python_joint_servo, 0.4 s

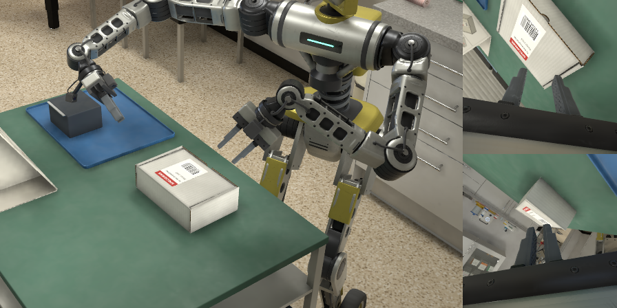R joints 71 83 -89 71 -24 77 24, 419 -428 141, 27 82 -50, -71 -19 -68, 12. L joints 57 16 -59 110 50 -80 83, 437 -77 167, 35 -54 -77, 0 82 -58, 40. Torso joints 399. Base. Camera 1666 573 1093, -74 -39 -56, -49 87 4
right.servo_j([1.234, 1.457, -1.559, 1.235, -0.415, 1.345, 0.426])
right.gripper.move(0.012)
left.servo_j([0.986, 0.273, -1.030, 1.928, 0.867, -1.403, 1.452])
left.gripper.move(0.040)
torso.move(0.399)
base.move(0.000, 0.000, 0.000)

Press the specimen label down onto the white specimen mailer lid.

finish()
